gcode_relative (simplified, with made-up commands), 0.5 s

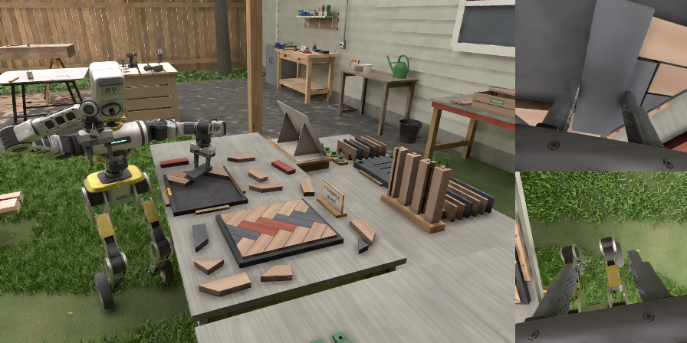R 382 -130 237, 0 0 -100, 0 -100 0, 60. L 335 306 81, -14 -8 -99, -85 -50 16, 49. Base. Camera 1749 -354 749, -75 52 -41, 57 82 -1

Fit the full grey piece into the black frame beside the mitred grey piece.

T2 G91 G1 X-1.8 Y-0.4 Z-23.4 A0.0 B0.0 C0.5 S42.6
M100 (base) -0.3 0.1 0.0
